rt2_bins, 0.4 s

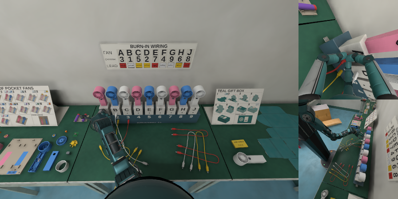R 604 300 139, 87 10 -48, 35 -82 45, 1, tips 0 -12 149, 0 0 143, -11 7 150. Base. Head 0 46. Camera 109 0 786, 70 0 -72, 0 -100 0

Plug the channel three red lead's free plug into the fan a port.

0 124 128 128 128 128 128 223 128 128 128 128 128 128 128 128 128 128 128 128 128 128
